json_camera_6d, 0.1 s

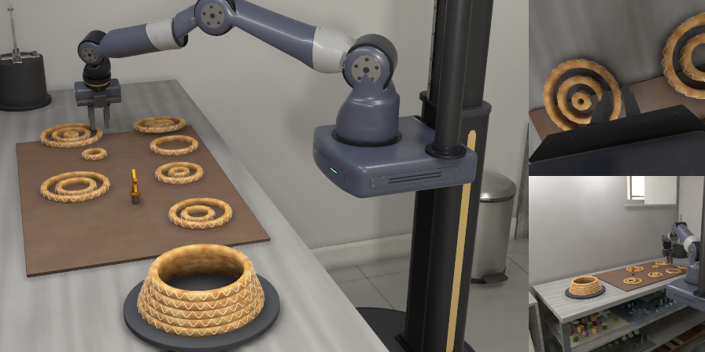R -431 -137 2072, -8 79 61, 95 -12 28, 24. Base. Camera 725, 0 -92 -39
{"arm": {"position": [-0.431, -0.137, 2.072], "rotation": [-0.295, -0.599, 0.745, 0.952, -0.120, 0.281], "gripper": 0.024}, "base": [0.000, 0.000, 0.000]}

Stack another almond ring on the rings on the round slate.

{"arm": {"position": [-0.430, -0.126, 2.077], "rotation": [-0.289, -0.600, 0.746, 0.954, -0.118, 0.276], "gripper": 0.024}, "base": [0.000, 0.000, 0.000]}
